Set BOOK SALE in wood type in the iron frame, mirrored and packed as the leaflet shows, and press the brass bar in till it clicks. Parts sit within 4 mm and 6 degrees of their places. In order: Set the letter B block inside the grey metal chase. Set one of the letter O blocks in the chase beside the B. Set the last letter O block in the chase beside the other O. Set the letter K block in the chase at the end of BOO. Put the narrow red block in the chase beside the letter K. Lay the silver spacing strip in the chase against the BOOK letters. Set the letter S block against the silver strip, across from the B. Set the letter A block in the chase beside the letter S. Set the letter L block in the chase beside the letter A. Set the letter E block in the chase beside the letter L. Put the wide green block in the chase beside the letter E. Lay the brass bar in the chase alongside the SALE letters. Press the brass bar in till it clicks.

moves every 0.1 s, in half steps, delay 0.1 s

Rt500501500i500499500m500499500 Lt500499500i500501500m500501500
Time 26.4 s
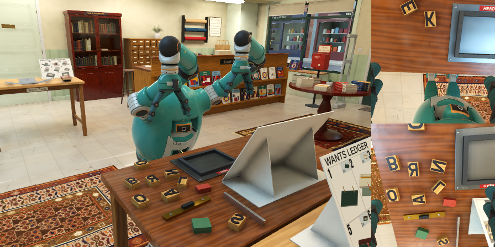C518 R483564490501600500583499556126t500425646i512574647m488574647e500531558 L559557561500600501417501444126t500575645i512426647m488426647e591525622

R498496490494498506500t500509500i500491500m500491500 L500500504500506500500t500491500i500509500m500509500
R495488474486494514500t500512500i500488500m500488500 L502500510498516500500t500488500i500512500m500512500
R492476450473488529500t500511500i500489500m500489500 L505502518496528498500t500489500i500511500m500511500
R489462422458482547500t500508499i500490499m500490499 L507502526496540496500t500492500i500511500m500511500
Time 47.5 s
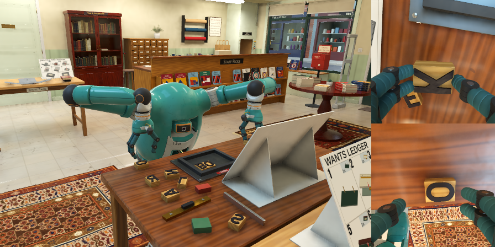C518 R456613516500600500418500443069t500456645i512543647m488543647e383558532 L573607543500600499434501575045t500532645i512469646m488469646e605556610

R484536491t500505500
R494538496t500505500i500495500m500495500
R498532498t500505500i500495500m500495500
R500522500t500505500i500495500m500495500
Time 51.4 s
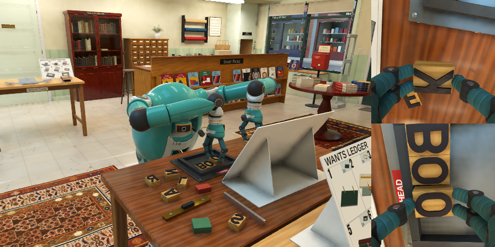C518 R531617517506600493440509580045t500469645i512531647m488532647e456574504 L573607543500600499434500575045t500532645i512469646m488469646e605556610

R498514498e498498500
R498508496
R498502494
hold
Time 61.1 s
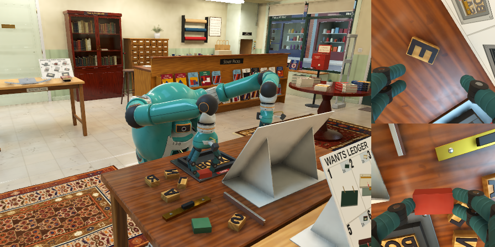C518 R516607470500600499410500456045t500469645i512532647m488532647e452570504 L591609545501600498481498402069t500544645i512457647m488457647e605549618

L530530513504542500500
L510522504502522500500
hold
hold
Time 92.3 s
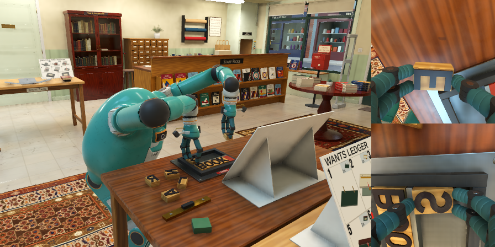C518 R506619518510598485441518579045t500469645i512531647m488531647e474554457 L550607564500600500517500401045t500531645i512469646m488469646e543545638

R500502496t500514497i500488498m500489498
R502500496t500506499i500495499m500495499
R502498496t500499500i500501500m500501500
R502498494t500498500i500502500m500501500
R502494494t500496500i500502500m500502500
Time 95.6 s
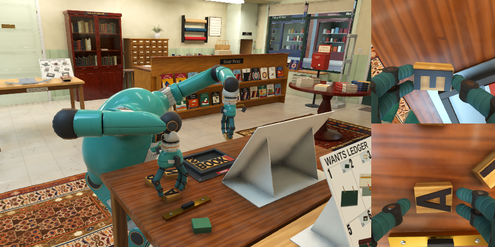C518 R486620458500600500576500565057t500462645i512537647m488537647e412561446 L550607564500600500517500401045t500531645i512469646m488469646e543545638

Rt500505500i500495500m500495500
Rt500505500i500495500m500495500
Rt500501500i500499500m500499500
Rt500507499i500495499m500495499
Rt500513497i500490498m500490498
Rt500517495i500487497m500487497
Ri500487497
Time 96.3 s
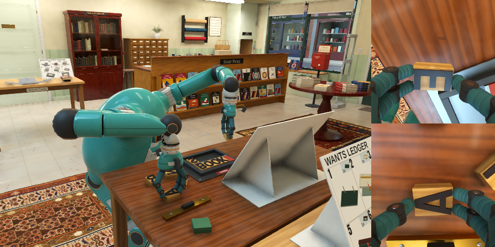C518 R486622458500600500576500566047t500468646i512532647m488532647e412561446 L550607564500600500517500401045t500531645i512469646m488469646e543545638

R500496500t500517496i500486497m500486497
R500476500
R502454504500494498500
R509432522498472498500
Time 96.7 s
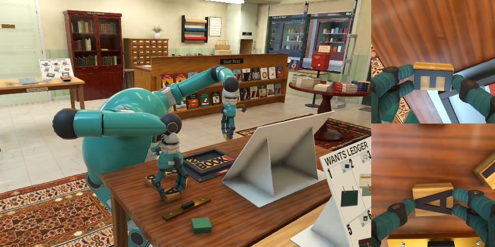C518 R486620458500600500576500566045t500469645i512532647m488531647e412560446 L550607564500600500517500401045t500531645i512469646m488469646e543545638

R519424543496450498500
R534448573494440498500
R545482598492438498500
R548498610492436498500e592480493
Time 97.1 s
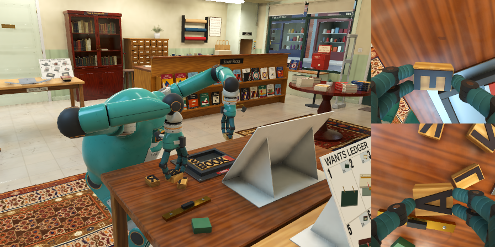C518 R490606467503600497552501585045t500469645i512532647m488531647e418559445 L550607564500600500517500401045t500531645i512469646m488469646e543545638

R548500610492438500500e602474499
R546500610492438500500e612472510
R546502610492438502500e621476520
R548500610492438502500e625478530
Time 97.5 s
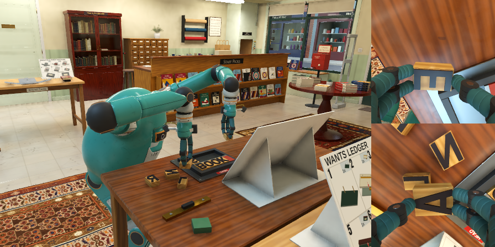C518 R500606491506599491507508599045t500469645i512532647m488531647e441554446 L550607564500600500517500401045t500531645i512469646m488469646e543545638

R548502610492438502500e627480544
R548504610492438502500e622478558
R545508604492442502500
R530522573494454502500
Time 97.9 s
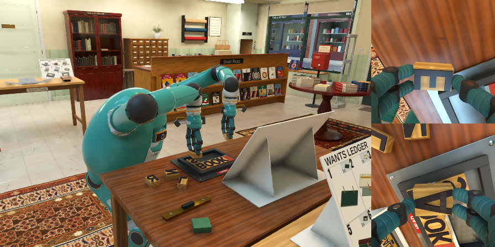C518 R510607514509599487461515591045t500469645i512532647m488531647e468549456 L550607564500600500517500401045t500531645i512469646m488469646e543545638

R515532537496470502500
R504524512498486500500
hold
hold
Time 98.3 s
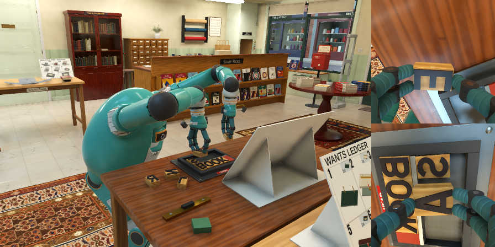C518 R514612525511598486440518578045t500469645i512532647m488531647e480550463 L550607564500600500517500401045t500531645i512469646m488469646e543545638

R500498500500500500500
R502502498
R502512498500500502500
R502524498
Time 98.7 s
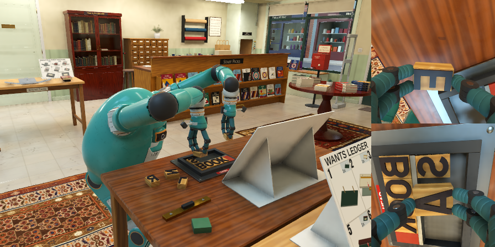C518 R514612525511598486440518578045t500469645i512532647m488531647e480550463 L550607564500600500517500401045t500531645i512469646m488469646e543545638

R500528498500500502500
R498526496
R498520496
R498514496
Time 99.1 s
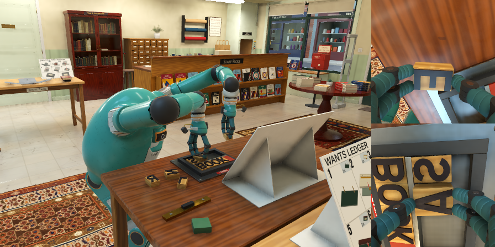C518 R514617524509599486440517578045t500469645i512532647m488531647e481553463 L550607564500600500517500401045t500531645i512469646m488469646e543545638

R498508496
R496504496
hold
R498500498
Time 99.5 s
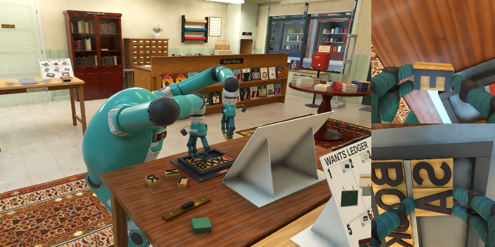C518 R513619523509599486440517578045t500469645i512532647m488531647e481554462 L550607564500600500517500401045t500531645i512469646m488469646e543545638

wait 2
R502500498t500509498i500493499m500493499
Rt500499500i500499500m500499500
R502498496t500498500i500501500m500501500
R504498494t500497500i500502500m500502500
R504494494t500495500i500503500m500503500
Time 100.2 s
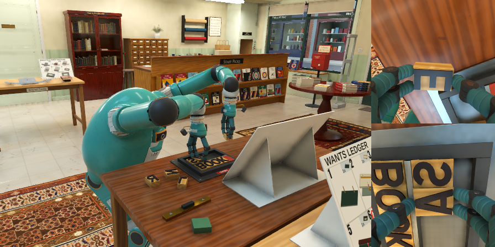C518 R513619523509599486440517578047t500469645i512533647m488533647e481554462 L550607564500600500517500401045t500531645i512469646m488469646e543545638

R502490496t500489501i500507500m500507500
R500482500t500489500i500510499m500510499
R500476502i500507499m500508499
R498464500i500503500m500504500
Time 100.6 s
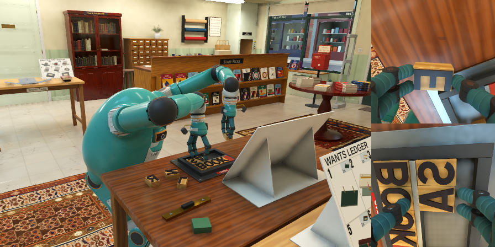C518 R514617522509599486440517578059t500462646i512539647m488538647e480553462 L550607564500600500517500401045t500531645i512469646m488469646e543545638

R496456490m500500501
R483460457m500499500
R471470423502502500500m500499500e416498451
R463484403504508500500e394506444
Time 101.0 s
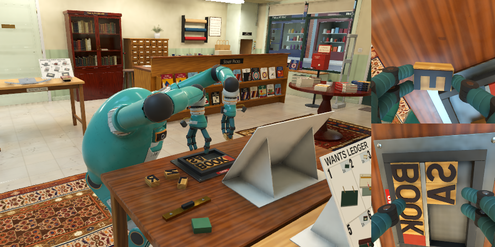C518 R513609521510598485440517578070t500456645i512544647m488544647e475550459 L550607564500600500517500401045t500531645i512469646m488469646e543545638

R462494395506520500500e386514450
R462500395510542502500
R461500397514562502500
R463506399516572505500
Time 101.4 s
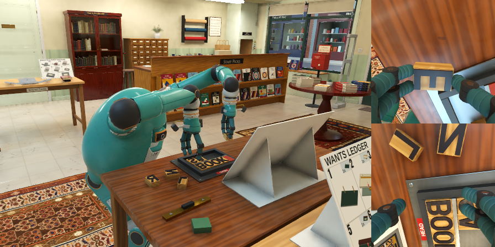C518 R505606497507599490454513588070t500456645i512543647m488543647e450553448 L550607564500600500517500401045t500531645i512469646m488469646e543545638

R467516407514572506500
R478528437510556506500
R489534472506536504500
R498524492502518502500
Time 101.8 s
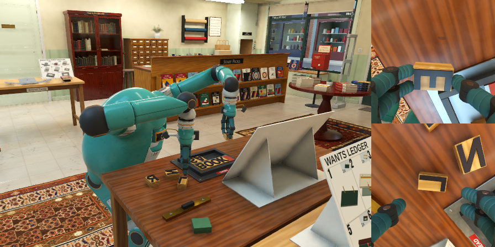C518 R498610479500600499501501600070t500456645i512543647m488543647e432558444 L550607564500600500517500401045t500531645i512469646m488469646e543545638

R500508498
hold
hold
R496512506500502500500t500504500i500496500m500496500
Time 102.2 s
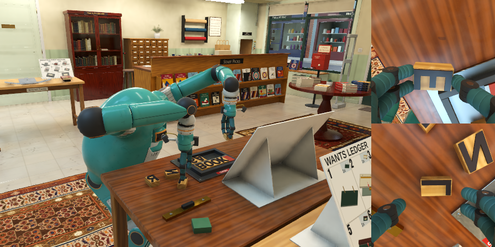C518 R498613478499600500509500600070t500456645i512543647m488543647e431558444 L550607564500600500517500401045t500531645i512469646m488469646e543545638

R490526510500504498500t500505500i500495500m500495500
R490536508t500505500m500495500
R494536504500502500500t500505500i500495500m500495500
R498530502t500505500i500495500m500495500
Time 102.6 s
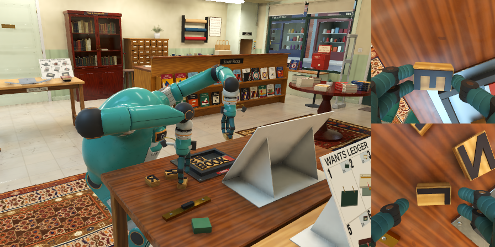C518 R496618479500600500511500599061t500461645i512539647m488539647e430559444 L550607564500600500517500401045t500531645i512469646m488469646e543545638

R500520502t500505500i500495500m500495500
R500510500t500505500i500495500m500495500
Rt500505500i500495500m500495500
Rt500505500i500494500m500495500
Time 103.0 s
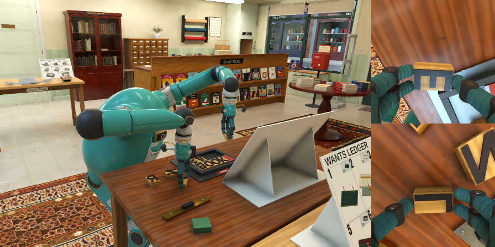C518 R496622479500600500511500599049t500467645i512533647m488533647e430560444 L550607564500600500517500401045t500531645i512469646m488469646e543545638

Rt500501500i500499500m500499500
Rt500506499i500495499m500495499
Rt500513497i500490498m500491498
Rt500517495i500487497m500487497
hold
R500496500t500517496i500486497m500486497
R498478500
R500456504500498500500
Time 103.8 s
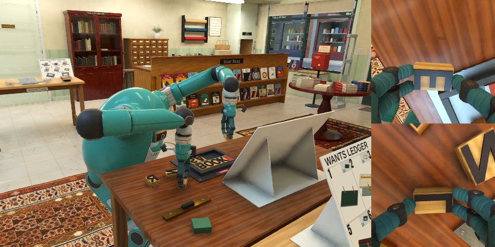C518 R496622479500600500511500599045t500469645i512532647m488531646e430560444 L550607564500600500517500401045t500531645i512469646m488469646e543545638

R509432518498484498500
R519422537494470496500
R534446565492462496500e570476508
R547480592492462498500e602472515
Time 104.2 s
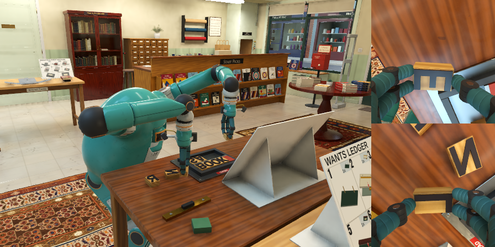C518 R498609483502600498500502600045t500469645i512532647m488531646e433558444 L550607564500600500517500401045t500531645i512469646m488469646e543545638

R553498602492462498500
R553502604492462498500
R551502604492462498500
R551500604492464498500e614480558
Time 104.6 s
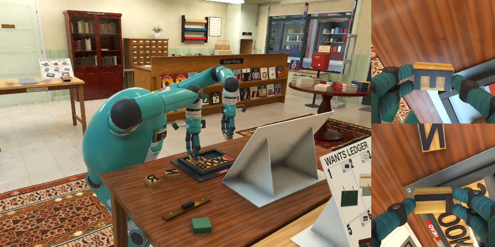C518 R507606501505600493475508597045t500469645i512532647m488531646e458552450 L550607564500600500517500401045t500531645i512469646m488469646e543545638

R553504604492464498500e610482570
R549510598492464498500e600490573
R532522565494472500500
R515530533496482500500
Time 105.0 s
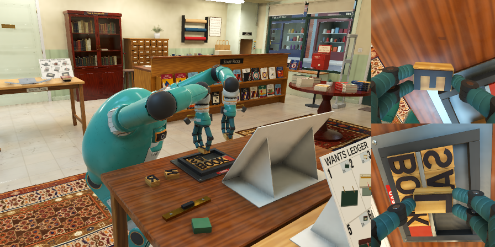C518 R518607526509599487447515583045t500469645i512532647m488531646e482549465 L550607564500600500517500401045t500531645i512469646m488469646e543545638

R506522510498490498500
hold
R500500500
hold
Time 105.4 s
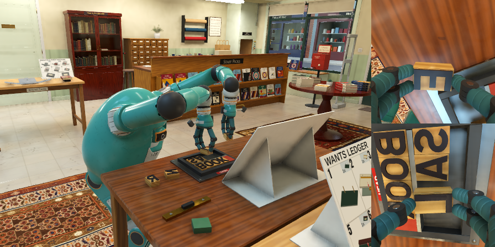C518 R521611530511598486440518578045t500469645i512532647m488531646e486551468 L550607564500600500517500401045t500531645i512469646m488469646e543545638

R500502498
R500514496502500502500
R500526496502500504500
R500530496500502504500
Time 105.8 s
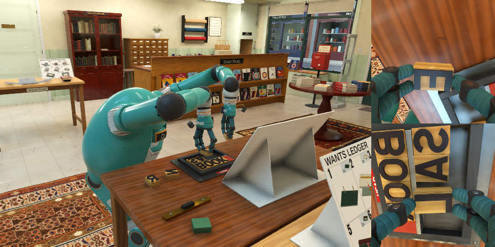C518 R521614530510599487440516578045t500469645i512532647m488531646e486552468 L550607564500600500517500401045t500531645i512469646m488469646e543545638

R500526496
R498520496
R496514496
R498508496
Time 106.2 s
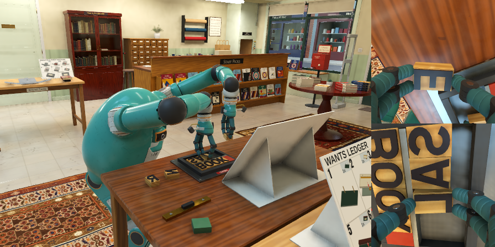C518 R520619529508599487440516579045t500469645i512532647m488531646e487555467 L550607564500600500517500401045t500531645i512469646m488469646e543545638

R498504496
hold
hold
R500500498t500513497i500489498m500490498
R502500496t500504499i500496499m500496499
